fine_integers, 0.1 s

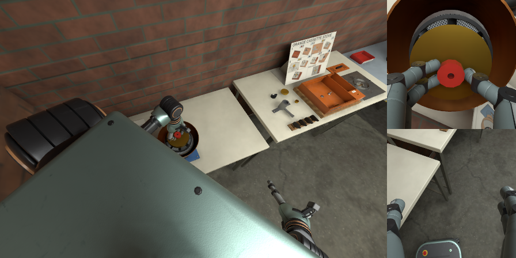R 347 -228 312, 71 -1 -70, -7 -100 -6, 126, tips 0 -75 145, 12 74 147, -12 74 147. L 331 312 234, -1 0 -100, -100 0 1, 30, tips 0 25 145, 12 -23 146, -12 -21 146. Base. Camera 103 40 916, 39 29 -87, 59 -81 0
34660,-22807,31210,-28706,1353,-11968,12610,0,-7526,14542,1151,7422,14713,-1151,7432,14697,33146,31162,23406,22233,-22131,-63,2978,0,2470,14548,1151,-2318,14642,-1152,-2118,14617,0,0,0

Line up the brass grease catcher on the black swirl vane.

34696,-22804,31206,-28693,1362,-11961,12610,0,-7545,14533,1151,7414,14719,-1152,7424,14703,33202,31048,23325,22153,-22189,-26,3986,0,2970,14548,1151,-3018,14642,-1151,-2818,14617,5,0,-1
